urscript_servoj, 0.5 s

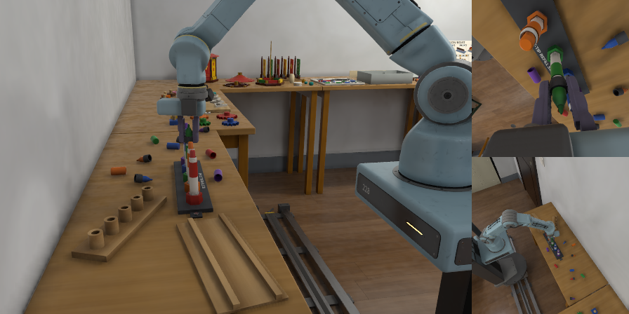R joints 39 41 23 101 -35 49 -92, 541 -209 120, 1 0 -100, 96 -26 1, 20. Torso joints 493. Base. Camera 589 703 361, -15 -94 -30, -99 16 0
servoj([0.6864, 0.7193, 0.4027, 1.7618, -0.6144, 0.8542, -1.6103])
rq_move(185)
set_torso([0.493])
set_base([0.000, 0.000, 0.0000])

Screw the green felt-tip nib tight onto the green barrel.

servoj([0.4762, 0.6947, 0.1255, 1.7477, -0.3365, 0.8152, -0.7040])
rq_move(255)
